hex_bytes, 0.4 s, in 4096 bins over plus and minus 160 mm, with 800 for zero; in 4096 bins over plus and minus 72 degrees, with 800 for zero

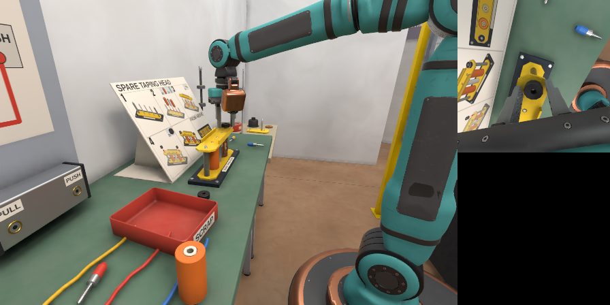R -10 185 795, 0 100 0, 96 0 30, 38. Camera 303, 0 35 94, 100 0 0

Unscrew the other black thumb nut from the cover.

7FF7FB8038097FCD24A7B
